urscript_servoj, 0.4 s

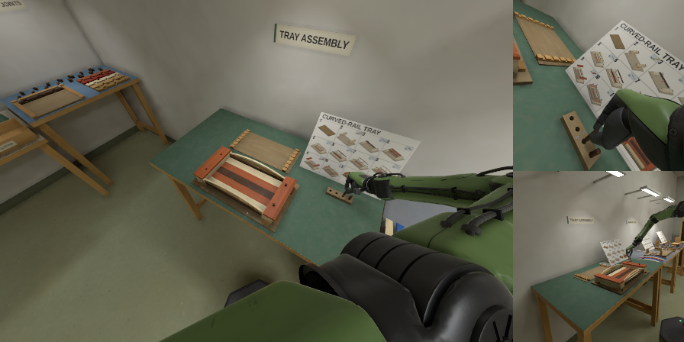R joints -52 85 89 -14 104, 345 -577 79, 4 -2 -100, 91 -42 4, 0, tips 15 35 124, 17 56 126, 6 43 66, -10 38 58. Torso joints 853. Base. Head -23 52. Camera 120 -30 742, 57 -24 -78, -39 -92 0
servoj([-0.9043, 1.4813, 1.5480, -0.2458, 1.8171])
rq_move(255)
set_thumb([0.015, 0.035, 0.124])
set_index([0.017, 0.056, 0.126])
set_middle([0.006, 0.043, 0.066])
set_ring([-0.010, 0.038, 0.058])
set_torso([0.853])
set_base([0.000, 0.000, 0.0000])
set_head([-0.3994, 0.8991])

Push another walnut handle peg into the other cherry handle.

servoj([-0.9085, 1.4851, 1.5496, -0.2474, 1.8253])
set_thumb([0.017, 0.042, 0.122])
set_index([0.017, 0.048, 0.123])
set_middle([0.006, 0.043, 0.067])
set_torso([0.901])
set_base([0.000, 0.000, -0.0001])
